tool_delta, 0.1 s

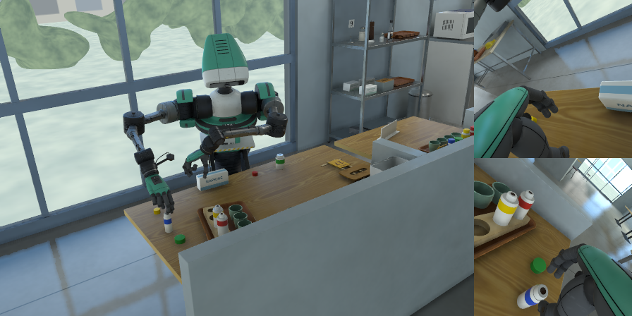R -320 808 1442, 5 100 -7, 54 -9 -84, 43, tips 15 18 124, 24 76 125, 7 76 125, -10 40 66, -21 39 60. L -217 781 1683, -4 100 0, 94 3 -35, 53, tips 14 -13 125, 24 -81 125, 6 -81 125, -10 -40 66, -22 -39 60. Base. Camera 913, -2 39 92, 100 6 0

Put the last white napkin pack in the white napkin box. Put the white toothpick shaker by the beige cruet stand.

R500500500500500500499t500501500i500500500m500500500r500500500l500500500 L523492505500501518500t500500500i500500500m500500500r500500500l501500499 B500500500
